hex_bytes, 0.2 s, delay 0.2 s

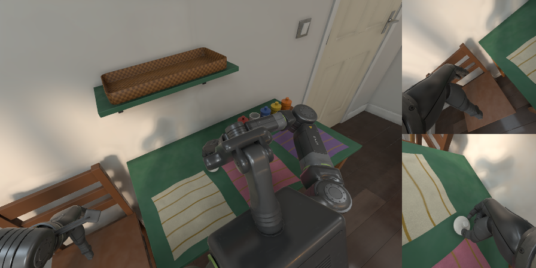R -11 626 516, 0 100 0, -86 0 52, 17, tips 15 25 125, 15 69 125, 6 44 74, -10 41 66, -22 39 60. L -357 493 189, 0 100 0, 48 0 -88, 96, tips 15 12 123, 21 -106 124, 4 -106 125, -13 -107 122, -28 -104 102. Base. Camera 1416, -7 66 75, 100 10 0

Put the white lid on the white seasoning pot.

800800800800800800D37800800800800800800800800800800800800800800800800800800800800800000800800800800800800800800800800800800800800800800800800
